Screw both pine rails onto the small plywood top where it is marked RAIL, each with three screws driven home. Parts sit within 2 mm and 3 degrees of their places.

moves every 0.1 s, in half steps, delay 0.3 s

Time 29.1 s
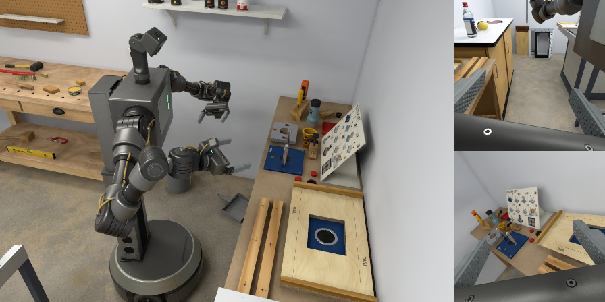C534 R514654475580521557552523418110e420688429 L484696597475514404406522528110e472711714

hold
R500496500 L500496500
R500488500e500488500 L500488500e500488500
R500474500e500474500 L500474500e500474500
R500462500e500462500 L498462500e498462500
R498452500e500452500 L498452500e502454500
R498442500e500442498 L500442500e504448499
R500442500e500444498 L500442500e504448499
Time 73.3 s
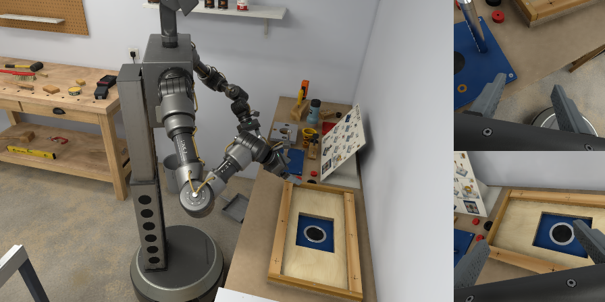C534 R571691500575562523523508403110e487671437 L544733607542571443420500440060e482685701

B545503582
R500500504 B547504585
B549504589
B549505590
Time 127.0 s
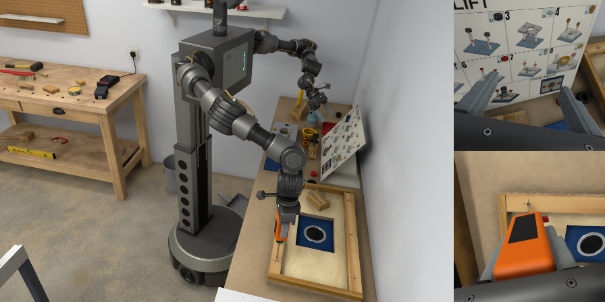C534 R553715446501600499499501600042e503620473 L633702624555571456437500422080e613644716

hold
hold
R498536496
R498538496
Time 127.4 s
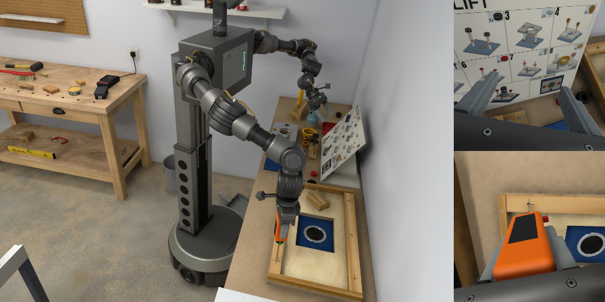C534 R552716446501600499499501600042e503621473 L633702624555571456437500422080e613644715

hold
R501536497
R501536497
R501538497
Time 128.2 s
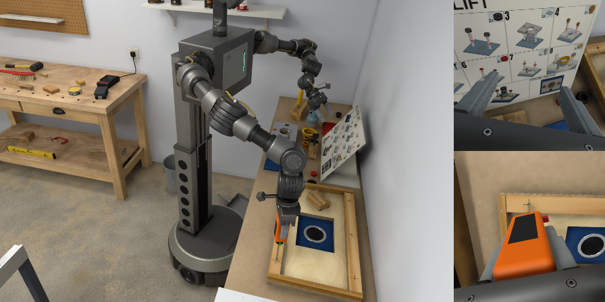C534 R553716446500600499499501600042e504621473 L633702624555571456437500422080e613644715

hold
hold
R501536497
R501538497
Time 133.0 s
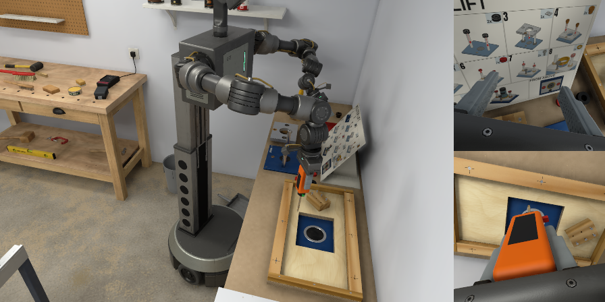C534 R577695489501600500483500599042e519607483 L633702623555571456437500422080e613643715

R561528608500488500500e571522574
R557532604500488500500e569526579
R554532598500488500500e563530580
R545526580500490500500e548524568
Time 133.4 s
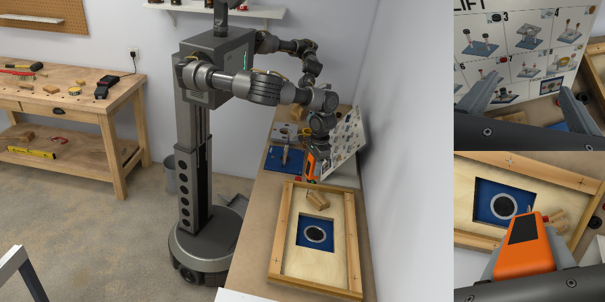C534 R589698509501600500475500597042e534607496 L633702623555571456437500422080e613643715

R532518560e533516553
R515508530501498497500
R504500509
hold
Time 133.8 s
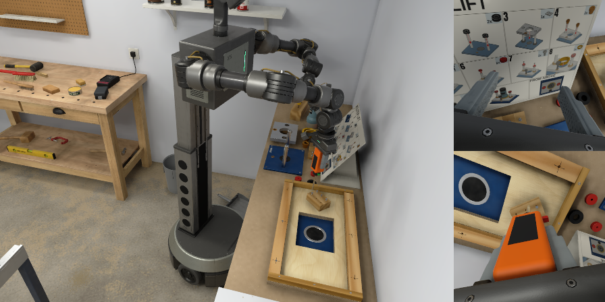C534 R601705531500600500466500594042e547613512 L633702623555571456437500422080e613643716

hold
hold
R498512501
R496528500
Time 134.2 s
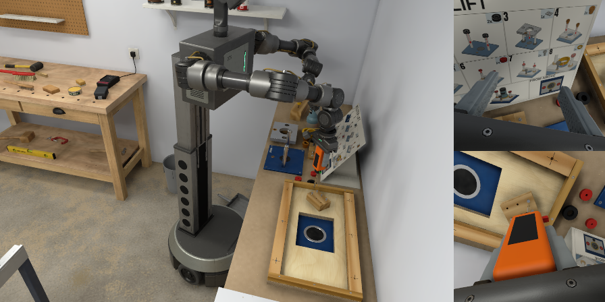C534 R603706535502600501466500594042e549614515 L633702623555571456437500422080e613643715

R493532499
R495522498
R499516498
R500512500
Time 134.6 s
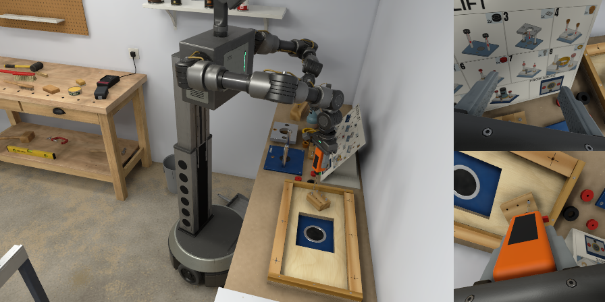C534 R603708534501600501466500594042e549616515 L633702623555571456437500422080e613644715

R499510503
R498510501
hold
hold
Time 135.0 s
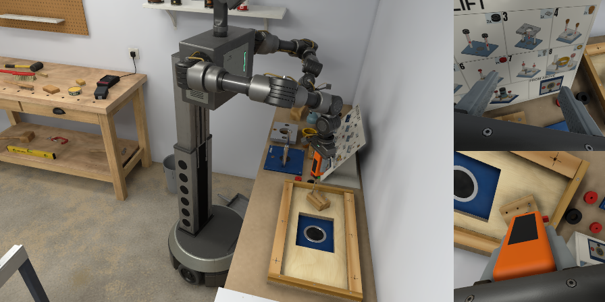C534 R603713534501600501466500594042e549618515 L633702623555571456437500422080e613643715

R499510498501500502500
R500506500
hold
hold
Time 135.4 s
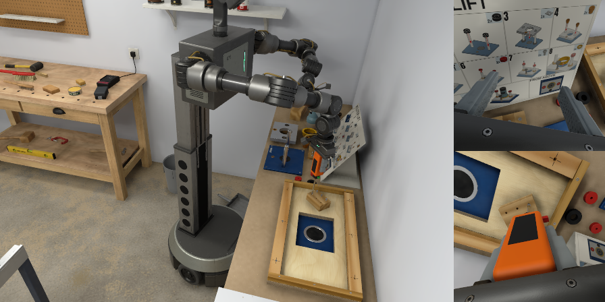C534 R603713534502600500465500594042e549619515 L633702623555571456437500422080e613644716

hold
hold
R499484498
R499462498
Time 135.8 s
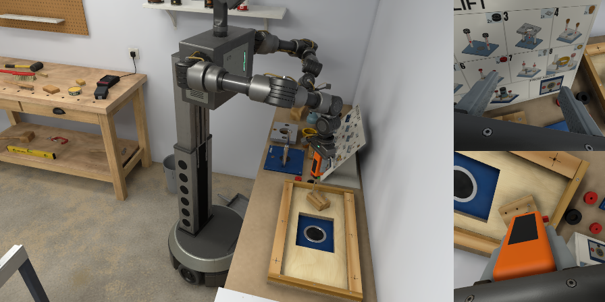C534 R603714534501600501466500594042e549619515 L633702623555571456437500422080e613644715

R500438500
R496432502
R484434508e487450488
R467448514e484458481
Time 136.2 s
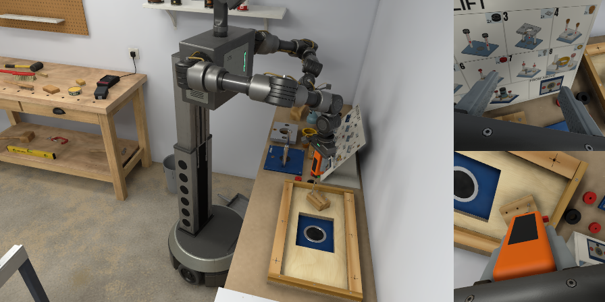C534 R603711534501600501466500594042e549617515 L633702623555571456437500422080e613644715

R443482524e476480465
R422514532e474506457
R412534538e474518457
R416532538e481524467
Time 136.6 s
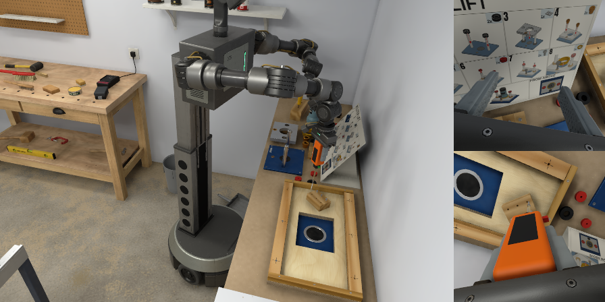C534 R600699536501600500465500594042e546608512 L633702623555571456437500422080e613644715

R430528531500500500500e487520478
R449518523e491510487
R471510514
hold
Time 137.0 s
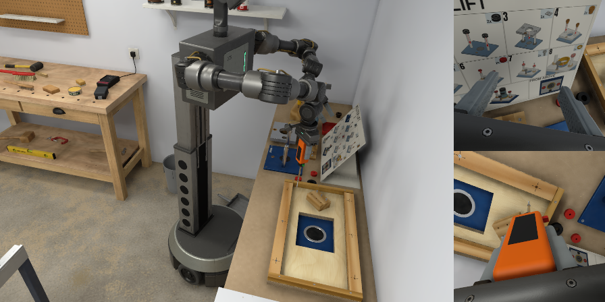C534 R584703542501600500466500594042e542611504 L633702622555571456437500422080e613643716

hold
hold
hold
R498514501
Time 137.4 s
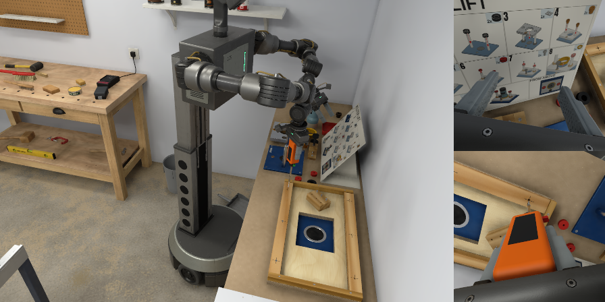C534 R577706546502600500466500594042e541612503 L633702623555571456437500422080e613644715

R499528503
R498536501
R502532499
R500528500
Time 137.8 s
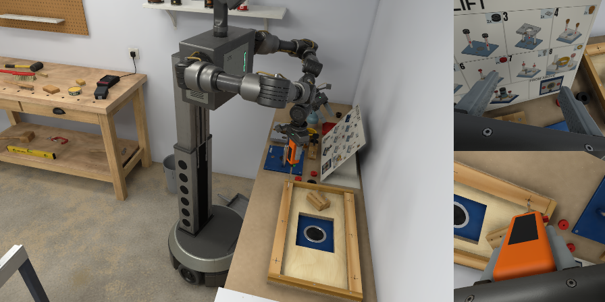C534 R577707545502600500466500594042e541613503 L633702623555571456437500422080e613644715

R499522503
R498512501
hold
hold
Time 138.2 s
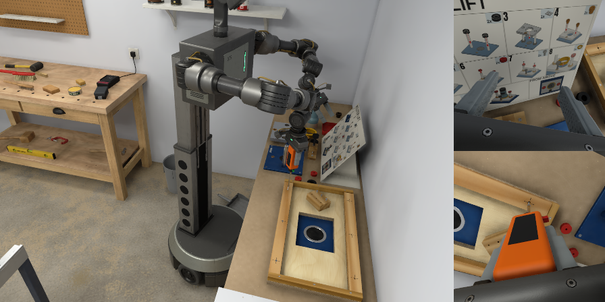C534 R577714546501600500466500594042e542619503 L633702623555571456437500422080e613644715

hold
R500502500
R500512500
R500522500
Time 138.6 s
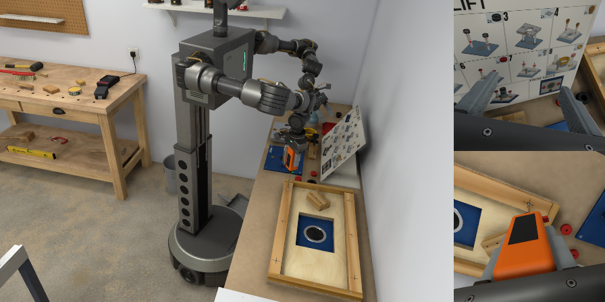C534 R577715546502600500466500594042e542620503 L633702623555571456437500422080e613644715

R497526499
R499528498
R500530496
R500530496503500501500
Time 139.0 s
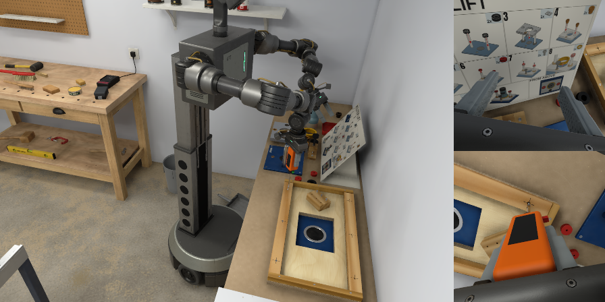C534 R578715546502600500465500594042e542620504 L633702623555571456437500422080e613644715

hold
R499530498
hold
R501530497
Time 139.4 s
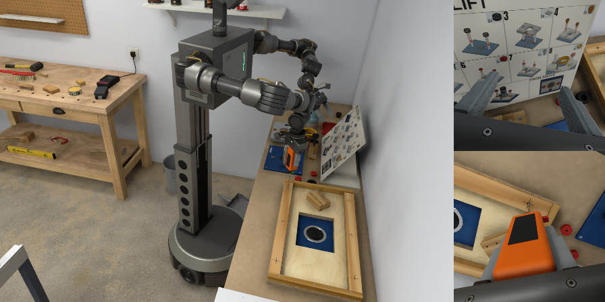C534 R577716546501600500465501594042e542620504 L633702623555571456437500422080e613644715

R501530497
R501530497
hold
R501530497
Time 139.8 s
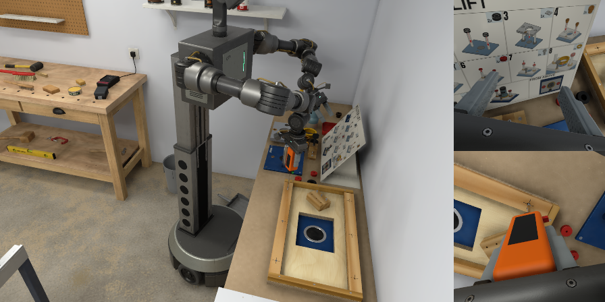C534 R577716546501600500465501594042e542620504 L633702623555571456437500422080e613644715

R501530497
hold
R501530497
R501530497
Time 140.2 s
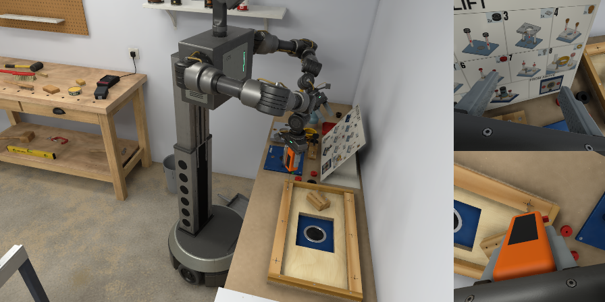C534 R577716546501600500465501594042e542621504 L633702623555571456437500422080e613644715

R501530497
R499530498
R499530498
R501530497
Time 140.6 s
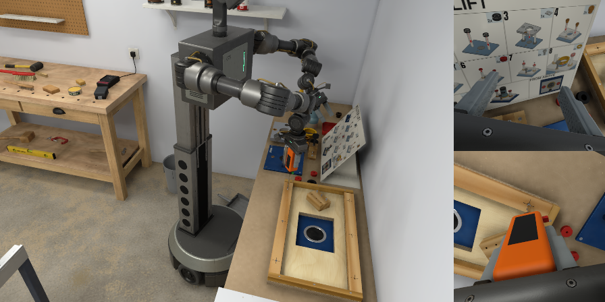C534 R577717546501600500465501593042e542621504 L633702623555571456437500422080e613644715

R501530497
R501532497
hold
hold
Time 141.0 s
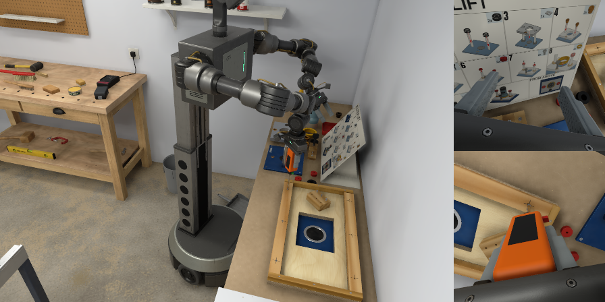C534 R577717546501600500464501593042e542621504 L633702623555571456437500422080e613644715

hold
R501530497
R501532497
hold
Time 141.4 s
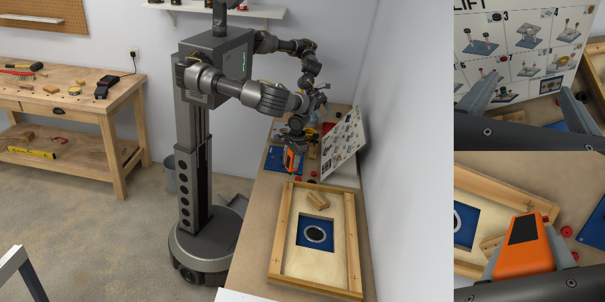C534 R577718546501600500464501593042e542622504 L633702623555571456437500422080e613644715

hold
hold
R499530498
R499530498
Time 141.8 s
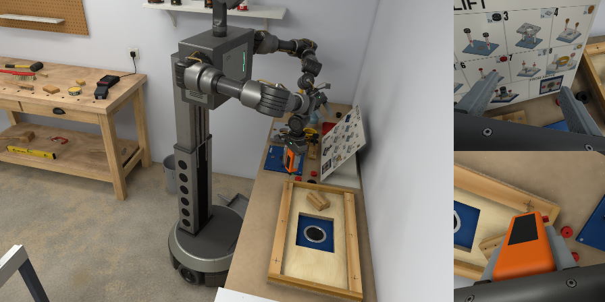C534 R577718546501600500464501593042e542622504 L633702623555571456437500422080e613644715

R499532498
hold
hold
R501530497
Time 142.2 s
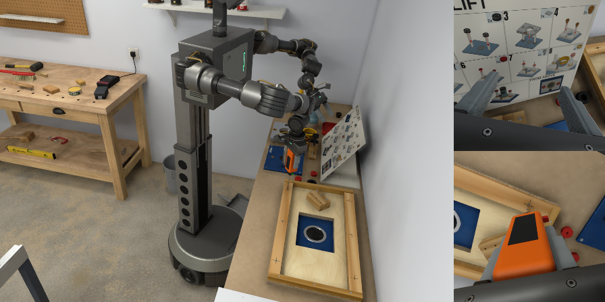C534 R577718546501600500464501593042e542622504 L633702623555571456437500422080e613644715

R501530497
R501530497
R499532498
hold
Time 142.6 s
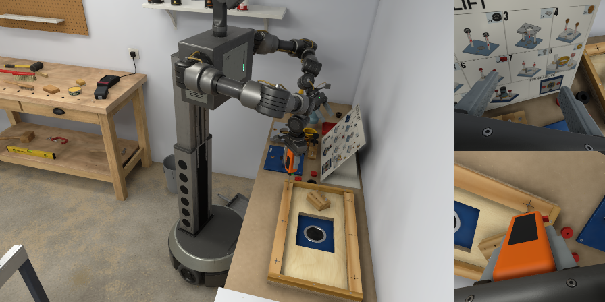C534 R577719546502600500464501593042e542622504 L633702623555571456437500422080e613644715

hold
R501530497
R501530497
R501530497
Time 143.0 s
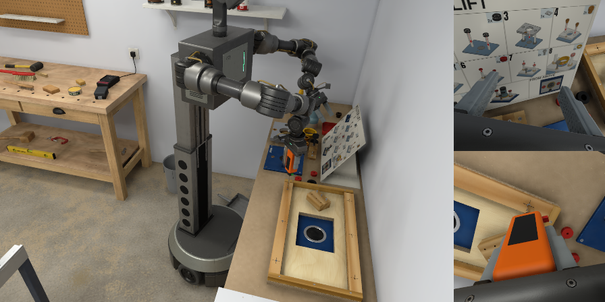C534 R577719546502600500464501593042e542623504 L633701623555571456437500422080e613644715

hold
R499532498
hold
hold
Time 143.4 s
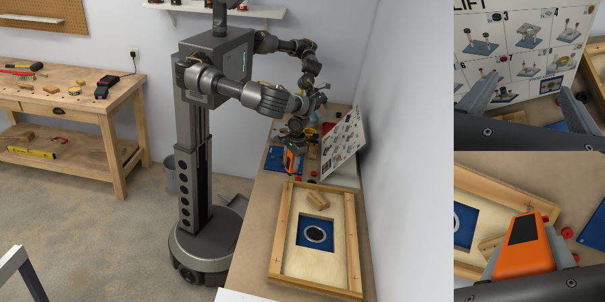C534 R577719546501600500464501593042e542623504 L633702623555571456437500422080e613644715

R501530497
hold
hold
hold
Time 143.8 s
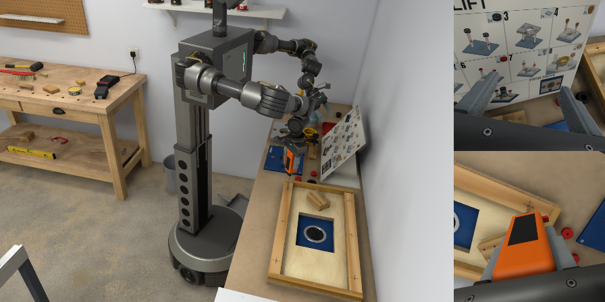C534 R577720546502600500463501593042e542623504 L633701623555571456437500422080e613644715

R499508498 L492484493504510503500
R499486498 L478462491510522506500
R500460500 L461436488514536511500
R496438500502498499500 L445420492518546513500
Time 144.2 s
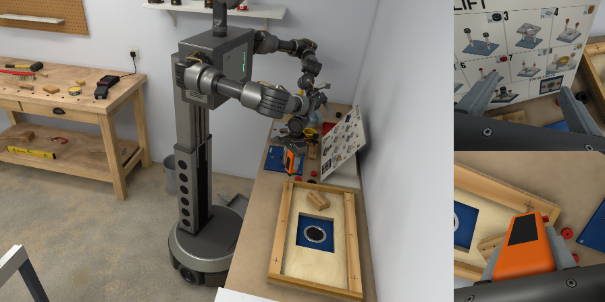C534 R577720546501600500463501593042e542623504 L633702623555571456437500422080e613644715

R479432499500476500500 L436412497521550514500e515414490
R462436495500454500500 L436414498521548514500e514410484
R450448489500438500500 L449430497518540513500e509418482
R445462485500430500500 L464452496514530511500e505440488
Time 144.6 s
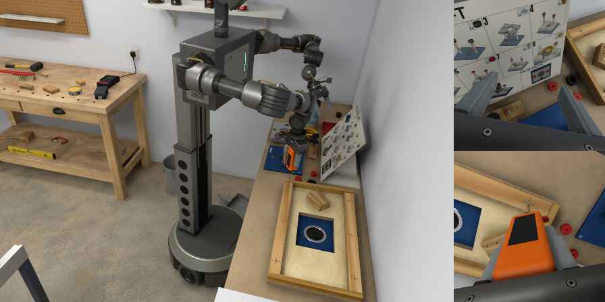C534 R578715545501600501465500594042e541619502 L628693621543576452425501434080e616634714

R446466482500428500500 L482474496e502464495
R447468484498432501500 L493492499504506503500
R454470489498442501500
R464476496501454502500
